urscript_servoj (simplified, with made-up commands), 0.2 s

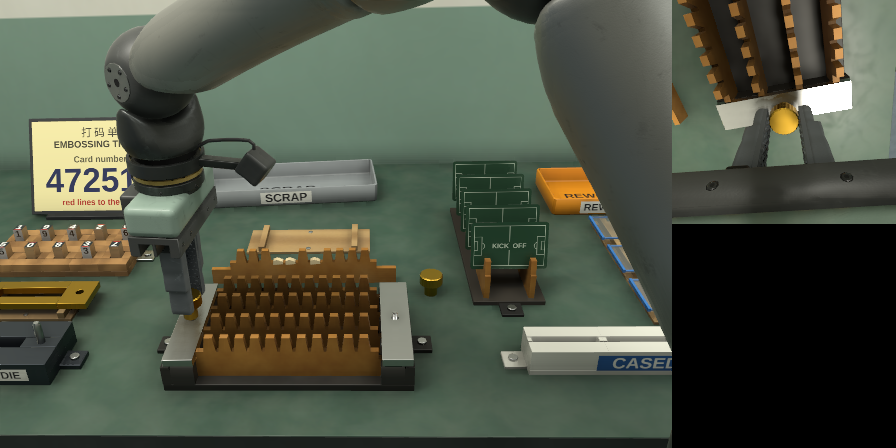R joints -56 26 -2 90 1 64 150, 354 443 868, 0 0 -100, -99 10 0, 25. Torso joints 342. Camera -205 260 1239, 88 5 -47, 4 -100 -3
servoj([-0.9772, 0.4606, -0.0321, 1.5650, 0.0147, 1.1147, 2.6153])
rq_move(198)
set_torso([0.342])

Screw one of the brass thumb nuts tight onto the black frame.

servoj([-0.9779, 0.4620, -0.0320, 1.5681, 0.0160, 1.1117, 2.6170])
rq_move(253)
